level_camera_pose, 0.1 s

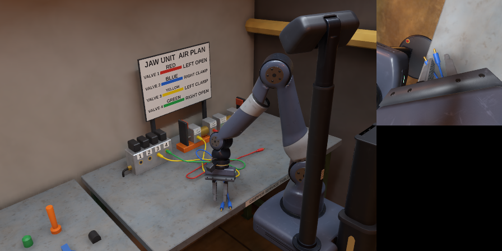R 65 826 1060, -7 94 -33, -97 1 24, 27. Base. Camera 868, -3 43 90, 100 7 0
R516706515493594467403501524027 B500500500

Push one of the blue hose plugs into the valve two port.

R518708515493594467403501524019
